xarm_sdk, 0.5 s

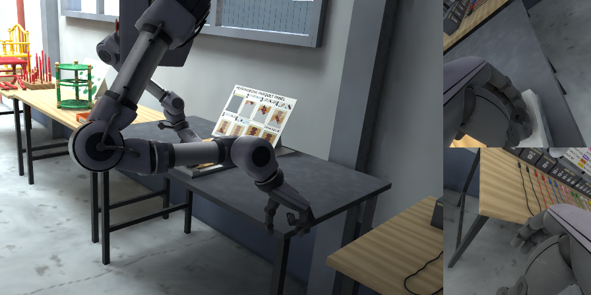R 292 -330 145, 0 0 -100, 100 0 0, 56, tips 15 11 124, 24 82 125, 5 82 125, -11 40 66, -27 38 59. L 175 380 46, 0 0 -100, -67 74 0, 16, tips 17 -32 124, 22 -63 125, 5 -63 125, -12 -43 55, -28 -40 50. Base. Camera -79 -1129 613, 23 92 -30, 97 -22 7
right.set_servo_cartesian([292.3, -330.4, 144.7, -179.9, 0.1, 90.0])
right.set_gripper_position(495)
right.move_thumb(15.1, 11.1, 124.0)
right.move_index(23.7, 81.8, 125.3)
right.move_middle(5.0, 82.2, 125.5)
right.move_ring(-11.3, 40.2, 66.0)
right.move_little(-27.1, 37.8, 59.1)
left.set_servo_cartesian([175.5, 380.0, 46.2, -179.9, 0.1, -138.0])
left.set_gripper_position(143)
left.move_thumb(16.9, -31.8, 123.6)
left.move_index(21.9, -63.1, 124.7)
left.move_middle(5.0, -62.8, 124.6)
left.move_ring(-11.8, -43.4, 55.3)
left.move_little(-27.8, -40.2, 50.5)
base.move(0.0, 0.0, 0.0)

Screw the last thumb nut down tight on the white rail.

right.set_servo_cartesian([292.4, -330.6, 144.8, -179.9, 0.1, 90.0])
right.set_gripper_position(498)
right.move_thumb(14.7, 11.1, 124.0)
right.move_index(23.3, 81.6, 125.3)
right.move_middle(5.0, 81.6, 125.5)
right.move_ring(-11.4, 40.1, 65.8)
right.move_little(-27.3, 37.8, 58.7)
left.set_servo_cartesian([176.1, 378.5, 47.3, -180.0, 0.1, -148.0])
left.set_gripper_position(10)
left.move_thumb(17.0, -67.8, 105.6)
left.move_index(19.9, -44.2, 117.4)
left.move_middle(5.0, -44.5, 115.2)
left.move_ring(-11.6, -43.5, 55.3)
left.move_little(-27.5, -40.2, 50.4)
base.move(-0.1, 0.0, 0.0)
